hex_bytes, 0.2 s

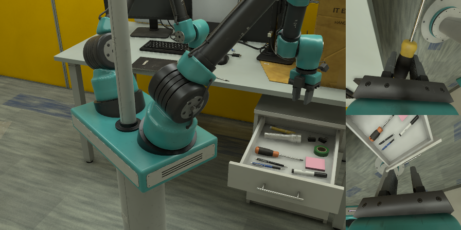R 447 634 1223, 0 100 -3, 70 -2 -72, 33. L 89 674 1570, 0 100 -1, -50 -1 -86, 33. Camera 990, -1 49 87, 100 2 0

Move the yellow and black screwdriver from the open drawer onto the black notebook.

6AB86D9F17E47D3743FFF5BB7A778180180E841FFF
